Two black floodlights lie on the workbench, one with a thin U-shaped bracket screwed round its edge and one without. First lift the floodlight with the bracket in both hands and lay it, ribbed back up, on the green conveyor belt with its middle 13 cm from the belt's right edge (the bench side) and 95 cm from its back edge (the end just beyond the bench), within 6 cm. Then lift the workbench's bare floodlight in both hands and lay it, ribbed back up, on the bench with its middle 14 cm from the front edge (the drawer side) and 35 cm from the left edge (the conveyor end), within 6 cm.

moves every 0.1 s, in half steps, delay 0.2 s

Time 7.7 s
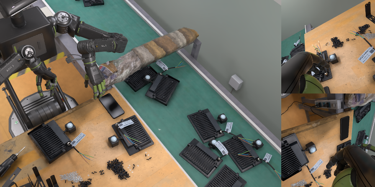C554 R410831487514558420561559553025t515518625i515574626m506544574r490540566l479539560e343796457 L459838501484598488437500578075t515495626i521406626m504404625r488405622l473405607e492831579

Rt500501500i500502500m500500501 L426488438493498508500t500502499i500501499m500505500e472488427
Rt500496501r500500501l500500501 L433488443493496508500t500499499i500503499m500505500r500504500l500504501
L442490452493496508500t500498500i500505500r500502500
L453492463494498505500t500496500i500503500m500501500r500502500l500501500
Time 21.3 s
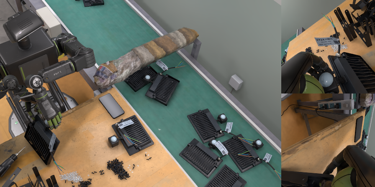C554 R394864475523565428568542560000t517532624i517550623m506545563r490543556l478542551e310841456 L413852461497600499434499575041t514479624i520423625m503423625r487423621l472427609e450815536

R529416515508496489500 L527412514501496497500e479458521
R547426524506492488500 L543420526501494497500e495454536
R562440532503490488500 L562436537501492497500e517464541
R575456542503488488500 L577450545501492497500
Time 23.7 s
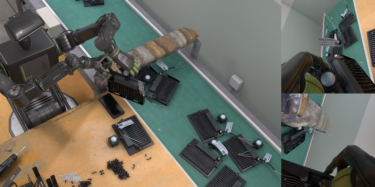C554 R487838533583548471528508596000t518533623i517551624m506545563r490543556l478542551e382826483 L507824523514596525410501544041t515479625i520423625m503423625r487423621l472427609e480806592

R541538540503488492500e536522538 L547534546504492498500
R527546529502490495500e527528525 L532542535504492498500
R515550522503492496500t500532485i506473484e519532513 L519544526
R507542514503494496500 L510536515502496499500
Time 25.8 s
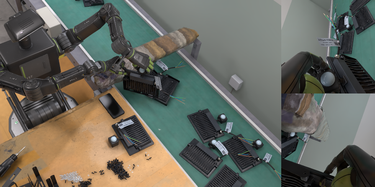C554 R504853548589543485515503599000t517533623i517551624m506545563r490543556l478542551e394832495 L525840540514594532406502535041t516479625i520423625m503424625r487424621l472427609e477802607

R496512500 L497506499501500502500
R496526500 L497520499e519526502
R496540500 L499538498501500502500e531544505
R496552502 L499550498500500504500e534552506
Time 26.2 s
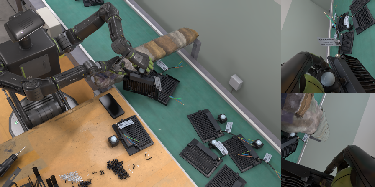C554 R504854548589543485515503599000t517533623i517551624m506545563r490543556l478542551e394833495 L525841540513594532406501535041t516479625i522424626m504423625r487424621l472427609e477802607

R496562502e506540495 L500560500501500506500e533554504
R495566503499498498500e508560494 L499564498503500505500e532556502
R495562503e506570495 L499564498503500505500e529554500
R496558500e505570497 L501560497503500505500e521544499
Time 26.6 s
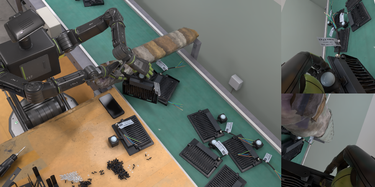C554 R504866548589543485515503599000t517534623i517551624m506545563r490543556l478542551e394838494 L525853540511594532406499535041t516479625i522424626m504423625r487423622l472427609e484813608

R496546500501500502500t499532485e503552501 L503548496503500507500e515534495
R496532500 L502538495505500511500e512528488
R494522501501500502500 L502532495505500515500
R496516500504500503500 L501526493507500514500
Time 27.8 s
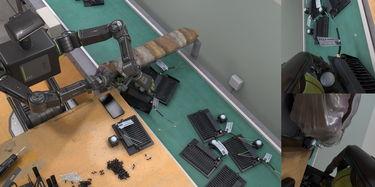C554 R504884548587546485516502599000t516534623i517552624m506545563r490543556l478542551e395854492 L527877538492591541409477534041t515479625i522423626m504423626r487423622l472427609e491826601

hold
hold
hold
Rt499517494i503485493
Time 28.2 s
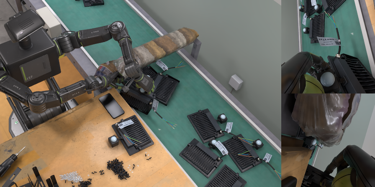C554 R504885547587547485516501599000t516534623i517552624m506545563r490543556l478542551e395854492 L527878537488590543410472534041t515479625i522423626m504423626r487423622l472427609e491826599

Rt499500500i500499500
Rt500498500i500502500
Rt500496500i500504500
Rt500494500i499510500m500500502r500499502l500499501
Rt499494501i498512501m500500504r500496504l500498505
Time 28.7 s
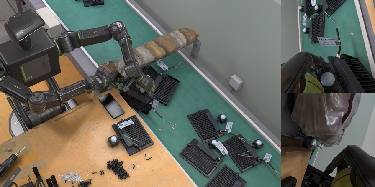C554 R504885547587547485516501599003t516531623i517553624m506545563r490543556l478542551e395854492 L527878537488590542410472534041t515479625i522423626m504423626r487423622l472427609e491826599

Rt499497501i499509501m500499504r500499505l500499504 L498494501
Rt499501501i499504501m500499507r500499503l501498504
R488490503t500498500i500505500m500500504r500501505l501499504
R473476504t500498500m500501504l501499504
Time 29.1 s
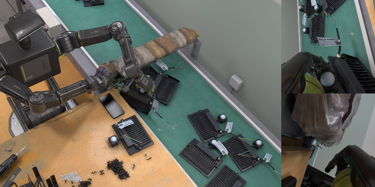C554 R504885547587547485516501599014t516526624i515565625m506544567r490541560l478540555e395854492 L527878537488590542410472534041t515479625i522423626m504423626r487423622l472427609e491826599

R462464500499504503500t500496500i500504500m500500502l500501503 L499494507498500501500
R459458493501510506500m500500502r500500502l500500502 L506496522495502503500
R464460486503516510500t500497500i500503500m500500502 L519498535488506503500
R475468476504522513500m500500502r500499501 L531500545483510501500
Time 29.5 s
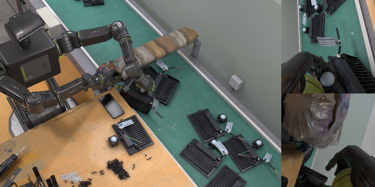C554 R498879547586548483518502598018t515524624i515569625m506544572r490541564l479539559e393851489 L528879539488590542410472534041t515479625i522423626m504423626r487423622l472427609e491827599

R483474468505528515500t500497500i500503500r500499501 L544502537484516499500
R486476462506530517500 L560508514488524497500e500516527
R487476460509530518500t500497500i500503500 L570512489492528493500t502463486i498522494m500511497r501505499
R489478459510530515500e497464504 L576516473496526487500
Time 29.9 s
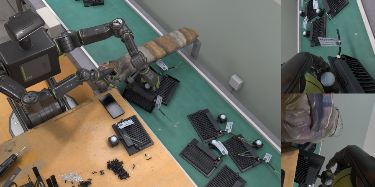C554 R493873541577557470535501594022t515521624i515572625m506544574r490540566l479539560e390846486 L536880546491594532414476546041t515479625i522424626m504423626r487423622l472427609e491832611

R492480460510532515500t500497500i500503500e496460506 L580522464497524484500
R492480460510532515500 L580526459499520483500
R493480461511530515500t500497500i500503500e499474507 L578530454501518479500i500520495
R494480459513530514500e495462509 L574534451503514479500
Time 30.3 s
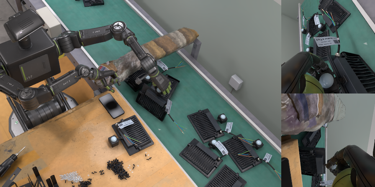C554 R491869532560568459556500583026t515518624i515575625m506544574r490540566l479539560e389838486 L555884540507596529423487563041t514480624i520425625m504424625r488424621l472427609e493834606

R493480457513530514500t500497500i500503500e495462509 L569540454502510477500
R493480457514532511500e496474506 L564544458500510478500t503460485i500519496m501509498r500503500
R492478460516532510500t500497500i500503500 L557552466500508476500
R490480460516530510500 L548556479496504473500
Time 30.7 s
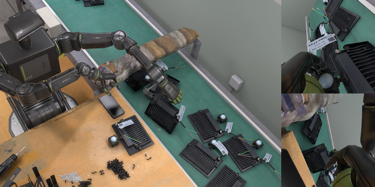C554 R489866523543578455573499568031t515515624i515578625m506544574r490540566l479539560e388831487 L572892530525593528428499570041t514480624i520425625m504424625r488424621l472427609e494837592

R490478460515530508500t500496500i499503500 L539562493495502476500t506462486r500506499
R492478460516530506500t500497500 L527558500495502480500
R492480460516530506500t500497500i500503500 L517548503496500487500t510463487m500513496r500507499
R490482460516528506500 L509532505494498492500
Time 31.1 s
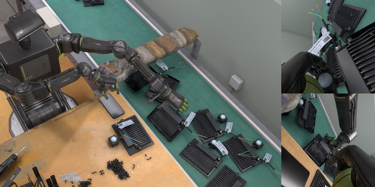C554 R487862513527586457587497548036t515512624i515581625m506544574r490540566l479539560e387828487 L583905526541588526432511572041t509479624i521424625m505422626r488420622l472427609e494846583

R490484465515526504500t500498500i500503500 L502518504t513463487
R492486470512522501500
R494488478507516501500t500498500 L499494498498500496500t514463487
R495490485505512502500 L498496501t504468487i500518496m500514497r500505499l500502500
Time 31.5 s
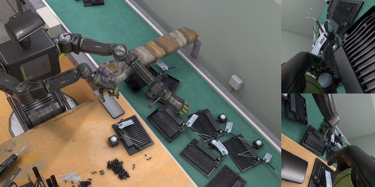C554 R485859505515592464596496529039t515510624i515584625m506544574r490540566l479539560e386827486 L586912527544586524432515572041t511479624i521424625m505422626r488420622l472427609e494852582

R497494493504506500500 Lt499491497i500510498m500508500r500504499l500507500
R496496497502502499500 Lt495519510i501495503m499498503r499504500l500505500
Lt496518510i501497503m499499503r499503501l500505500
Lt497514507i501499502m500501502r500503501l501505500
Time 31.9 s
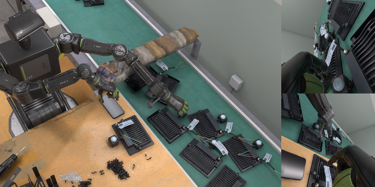C554 R484858503512593466597495522041t515508624i515585625m506544574r490540566l479539560e386827486 L586912527545586523432516572000t519448615i520440623m505439622r488429621l472431609e494852582

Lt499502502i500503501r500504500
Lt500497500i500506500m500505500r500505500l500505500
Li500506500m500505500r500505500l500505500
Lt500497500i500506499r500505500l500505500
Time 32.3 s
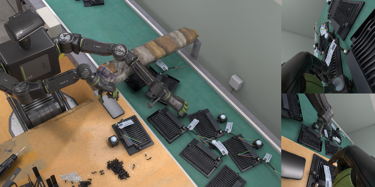C554 R484858502512593466597495522041t515508624i515585625m506544574r490540566l479539560e385827486 L586912527545586524432516572009t515463624i521439626m504439625r487434621l473437609e494852582

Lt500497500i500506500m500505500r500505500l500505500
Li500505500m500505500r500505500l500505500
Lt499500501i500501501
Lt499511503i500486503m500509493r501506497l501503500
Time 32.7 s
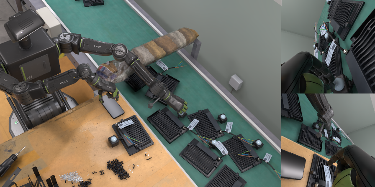C554 R484858502512593466597495522041t515508624i515585625m506544574r490540566l479539560e385827486 L586912527545586524432516572000t515459624i521446626m504444625r487440622l472443609e494852582

Lt499526503i499468503m501514475r502517483l505510493
Lt501537501i497457499m502511459r503521463l509519475
Lt501539497i496463495m502503461r502513453l507515459
Lt501530496i495477495r500501463l502504460
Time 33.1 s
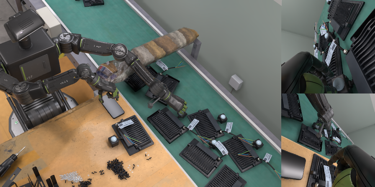C554 R484858502512593466597495522041t515508624i515585625m506544574r490540566l479539560e385827486 L586912527545586524432516572018t514475627i521425629m505458609r489454611l475452605e494852582

Lt500518496r500497484l499498478
Lm500499496r500500497l499498493
Lt500503499m500498497r500500498l500500498
Lr500500498
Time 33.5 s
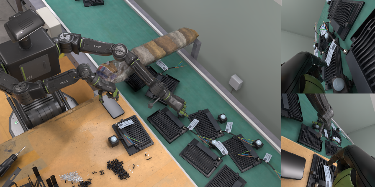C554 R484858502512593466597495522041t515508624i515585625m506544574r490540566l479539560e385827486 L586912527545586524432516572068t515510624i516397625m507458577r490461569l479462563e494852582

Li500498499l500500498
Lr500499499
Rt500498501i501503501m500499505r500500501 Ll500500499
Rt500492501i503510501m499503521r500498512l501499504
Rt500485500i505516500m498525543r498512541l501501526 Ll500499499
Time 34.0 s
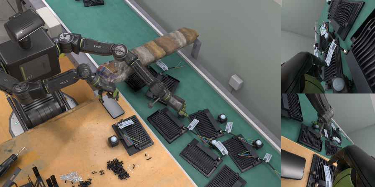C554 R484858502512593466597495522041t515508624i515585625m506544574r490540566l479539560e385827486 L586912527545586524432516572070t515512623i515398625m507456575r490461567l479462561e494852582

Rt500483498i505516498m498549544r497539554l497524546
Rm499558529r496565542l492559540
Rt500494498r499550518l492563518
Ri501503499m500520501r501527501l497540498
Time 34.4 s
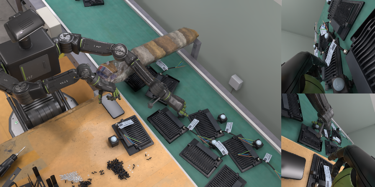C554 R484858502512593466597495522074t515494625i519602625m504564616r489549605l480539586e385827486 L586912527545586524432516572070t515512623i515399625m507456575r490460566l479461560e494852582

Rr501513497l500516494
Rl500506497
Rr500506499
Rl500502499
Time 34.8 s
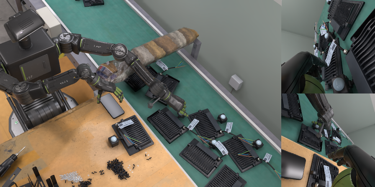C554 R484858502512593466597495522096t515488623i521604625m504606626r488601623l472600604e385827486 L586912527545586524432516572070t515512623i515399625m507456575r490460566l479461560e494852582

hold
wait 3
R497498495503504501500t500515502i500490501m500491500r500490500l500493504 L491482500500504500500t500486501i500508500
R498498487506510499500t500518502i500488501m500488500r500488500l500491505e503492505 L485466501498508501500t500483501i500511500
R499498483508514498500i500488500m500489500r500489500l500491504e501486506 L479450503499514503500
